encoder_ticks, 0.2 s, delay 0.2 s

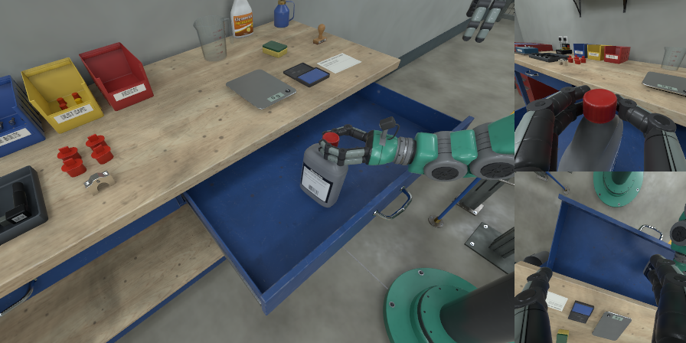R joints 5 1 2 20 -5 32 -89, 455 -279 427, 0 0 -100, 13 99 0, 126, tips 0 -75 146, 12 74 147, -12 74 147. L joints -35 11 3 35 32 -27 81, 704 -16 238, 100 -1 -8, -1 -100 0, 24, tips 0 21 144, 12 -20 145, -12 -20 145. Camera 697 451 649, 25 -60 -76, -94 -33 -5
2110,2057,2075,2277,1993,2416,1037,126,0,-75,146,12,74,147,-12,74,147,1646,2170,2082,2446,2411,1739,2975,24,0,21,144,12,-20,145,-12,-20,145

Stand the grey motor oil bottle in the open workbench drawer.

2110,2057,2075,2277,1993,2416,1037,126,0,-75,146,12,74,147,-12,74,147,1642,2181,2088,2446,2403,1729,2987,9,0,-1,135,12,-2,138,-12,-3,139
